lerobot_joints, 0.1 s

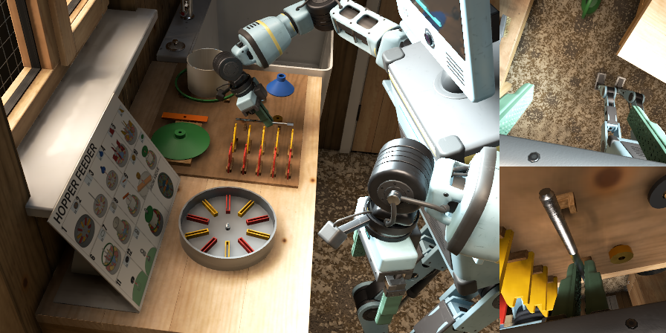R joints 114 69 -119 88 112 -94 -150, 347 -462 47, -56 17 -81, -27 -96 -2, 7. L joints 17 127 25 109 131 -94 31, 359 375 397, 0 0 -100, 0 -100 0, 110. Torso joints 457. Base. Camera 633 862 1082, -13 -73 -67, -99 15 4
{"right_j1.pos": 114.1, "right_j2.pos": 69.2, "right_j3.pos": -119.3, "right_j4.pos": 88.2, "right_j5.pos": 111.9, "right_j6.pos": -94.4, "right_j7.pos": -150.5, "right_grip.pos": 6, "left_j1.pos": 17.4, "left_j2.pos": 126.7, "left_j3.pos": 25.2, "left_j4.pos": 109.5, "left_j5.pos": 131.4, "left_j6.pos": -94.3, "left_j7.pos": 30.6, "left_grip.pos": 100, "t1.pos": 456.6, "forward.pos": 0.0, "left.pos": 0.0, "turn_left.pos": 0.0}

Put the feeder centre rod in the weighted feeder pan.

{"right_j1.pos": 119.0, "right_j2.pos": 71.8, "right_j3.pos": -116.0, "right_j4.pos": 92.3, "right_j5.pos": 111.9, "right_j6.pos": -101.1, "right_j7.pos": -146.8, "right_grip.pos": 0, "left_j1.pos": 17.4, "left_j2.pos": 126.6, "left_j3.pos": 25.1, "left_j4.pos": 109.5, "left_j5.pos": 131.4, "left_j6.pos": -94.3, "left_j7.pos": 30.6, "left_grip.pos": 100, "t1.pos": 456.7, "forward.pos": -0.1, "left.pos": 0.0, "turn_left.pos": 0.0}
